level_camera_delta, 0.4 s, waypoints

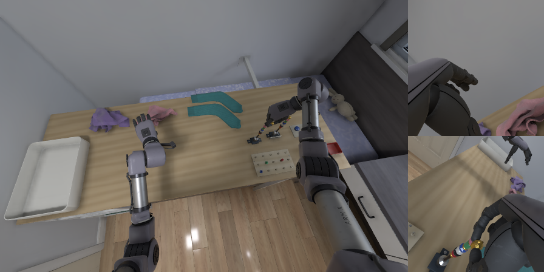R 336 664 379, -1 100 0, -99 -1 -16, 2, tips 15 33 108, 22 56 110, 5 45 63, -12 43 56, -28 40 51. L -262 655 357, -30 82 49, 31 57 -76, 96, tips 15 12 123, 26 -105 124, 5 -106 125, -16 -106 122, -40 -102 103. Base. Camera 1673, 0 90 43, 100 0 0

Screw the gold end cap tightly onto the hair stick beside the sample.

R475501512500495499498t502506498i499493496m500500500r500499501l500500500 L500500500500500500500 B500500500
